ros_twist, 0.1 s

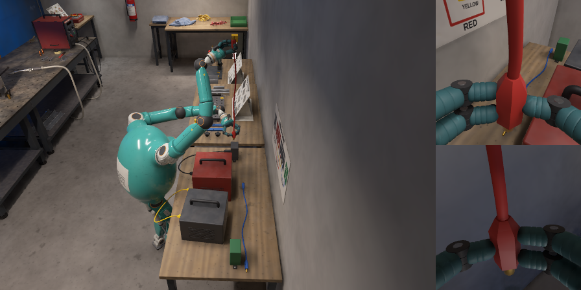R 495 -245 971, 95 -2 30, 1 100 3, 18, tips 0 -20 131, 12 15 131, -12 15 131. L 505 -259 349, -18 -92 -34, -98 20 -3, 17, tips 0 19 129, 12 -15 130, -12 -15 130. Base. Camera -603 -1566 1565, 47 64 -60, 80 -60 -1

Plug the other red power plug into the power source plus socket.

right_twist: {linear: {x: 0.000, y: 0.000, z: 0.000}, angular: {x: 0.00, y: 0.00, z: 0.00}}
right_gripper: {position: 0.003}
right_thumb: {thumb_x: 0.000, thumb_y: 0.000, thumb_z: 0.000}
right_index: {index_x: 0.000, index_y: 0.000, index_z: 0.000}
right_middle: {middle_x: 0.000, middle_y: 0.000, middle_z: 0.000}
left_twist: {linear: {x: 0.000, y: 0.000, z: 0.000}, angular: {x: 0.00, y: 0.00, z: 0.00}}
left_gripper: {position: 0.002}
left_thumb: {thumb_x: 0.000, thumb_y: 0.000, thumb_z: 0.000}
left_index: {index_x: 0.000, index_y: 0.000, index_z: 0.000}
left_middle: {middle_x: 0.000, middle_y: 0.014, middle_z: -0.011}
cmd_vel: {linear: {x: 0.000, y: 0.000}, angular: {z: 0.00}}
